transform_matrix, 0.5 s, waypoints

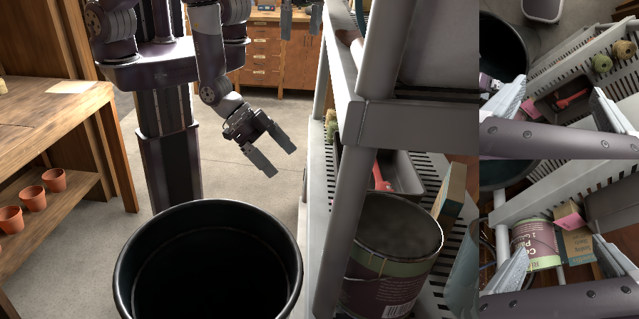R 538 12 166, 69 35 -63, -41 91 6, 94. L 350 222 393, 0 0 -100, 0 100 0, 94. Camera 1012 -427 583, -69 47 -55, 57 82 -1
right matrix: -0.597 -0.410 0.690 0.538 -0.216 0.910 0.354 0.012 -0.773 0.062 -0.632 0.166; gripper: 0.094
left matrix: -1.000 0.000 0.000 0.350 0.000 1.000 0.000 0.222 0.000 0.000 -1.000 0.393; gripper: 0.094

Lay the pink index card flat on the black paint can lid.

right matrix: -0.348 -0.559 0.753 0.619 -0.236 0.829 0.506 0.056 -0.907 -0.002 -0.421 0.100
left matrix: -1.000 0.000 -0.001 0.350 0.000 1.000 0.000 0.222 0.001 0.000 -1.000 0.392
